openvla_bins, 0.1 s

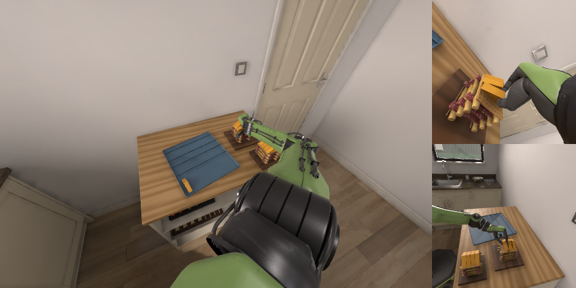R 184 -122 941, 29 23 93, -35 -88 32, 7, tips 15 30 124, 15 60 126, 6 44 65, -10 42 58. Base. Head -52 46. Camera 732, 0 -69 -72

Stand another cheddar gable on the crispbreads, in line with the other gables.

128 128 128 128 128 128 0 127 125 129 128 131 129 128 128 128 128 128 128 128 128 128 128 128
